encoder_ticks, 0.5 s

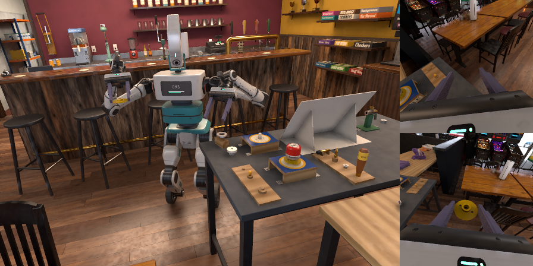R joints 71 28 -21 111 -128 100 22, 579 -152 309, 78 37 -50, 42 -91 0, 71. L joints 53 67 -22 122 -112 77 27, 545 302 210, 79 -21 -58, -26 -97 0, 80. Torso joints 262. Base. Camera 1622 465 618, -89 -20 -41, -19 98 -6
2858,2363,1811,3310,591,3183,2296,71,2652,2814,1797,3432,778,2921,2357,80,262,0,0,2048

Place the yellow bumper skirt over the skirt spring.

2858,2362,1810,3311,589,3182,2298,66,2650,2817,1799,3433,781,2920,2357,80,262,-2,0,2232
